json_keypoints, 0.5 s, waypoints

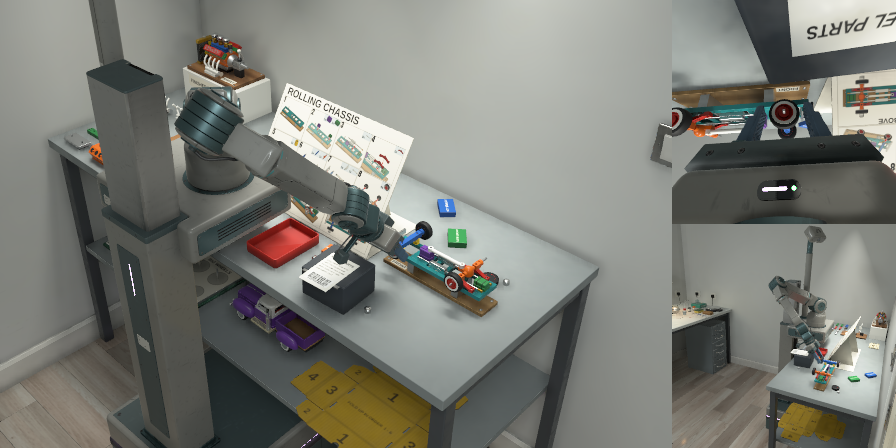R 208 -402 76, 61 -2 -79, 3 100 0, 55. Base. Camera -931 -1277 1134, 61 56 -57, 68 -74 0
{"arm": {"points": [134.5, -399.8, 170.8, 207.0, -439.4, 76.1, 209.1, -364.9, 75.9]}, "base": [0.0, 0.0, 0.000]}

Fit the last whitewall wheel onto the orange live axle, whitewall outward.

{"arm": {"points": [126.0, -399.4, 180.8, 198.5, -439.0, 86.1, 200.6, -364.5, 85.9]}, "base": [-0.1, 0.0, 0.000]}
